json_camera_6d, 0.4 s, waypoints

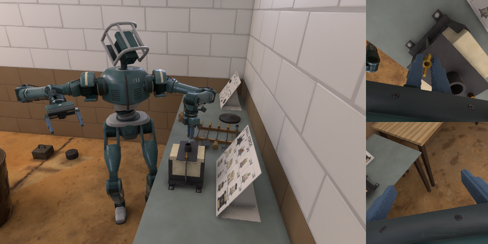R -507 22 1014, 48 79 -37, -81 24 -54, 110. L 40 73 1246, -2 90 44, 42 41 -81, 15. Base. Camera 826, 2 -90 -44
{"right": {"position": [-0.507, 0.022, 1.014], "rotation": [0.336, -0.559, -0.758, -0.809, 0.241, -0.536], "gripper": 0.110}, "left": {"position": [0.040, 0.073, 1.246], "rotation": [0.908, -0.167, 0.384, 0.418, 0.410, -0.811], "gripper": 0.015}, "base": [0.000, 0.000, 0.000]}

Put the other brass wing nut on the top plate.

{"right": {"position": [-0.507, 0.022, 1.014], "rotation": [0.341, -0.552, -0.761, -0.809, 0.240, -0.537], "gripper": 0.110}, "left": {"position": [0.035, 0.089, 1.248], "rotation": [0.911, -0.158, 0.380, 0.410, 0.419, -0.810], "gripper": 0.000}, "base": [0.000, 0.000, 0.000]}
